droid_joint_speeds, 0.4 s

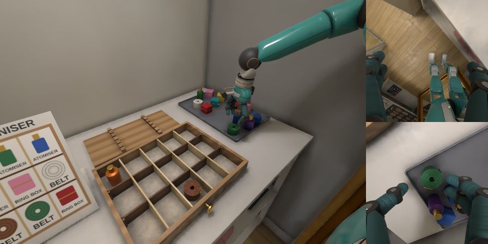R joints 79 127 -99 118 97 -60 72, 233 -565 940, 4 -7 -100, 40 -91 8, 60, tips 0 -39 145, 12 38 147, -12 38 147. L joints 100 64 -78 98 -75 90 -35, 466 201 1059, 1 0 -100, 0 -100 0, 126, tips 0 75 145, 12 -74 147, -12 -74 147. Torso joints 487. Base. Camera 339 27 1323, 15 -80 -58, -98 -17 -2

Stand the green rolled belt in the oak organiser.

[-0.03, 0.03, -0.03, -0.10, 0.07, 0.02, -0.06, 0.52, 0.000, 0.000, 0.000, 0.000, 0.000, 0.000, 0.000, 0.000, 0.000, 0.00, 0.00, 0.00, 0.00, 0.00, 0.00, 0.00, 0.00, 0.000, 0.000, 0.000, 0.000, 0.000, 0.000, 0.000, 0.000, 0.000, 0.000, 0.000, 0.000, 0.000]
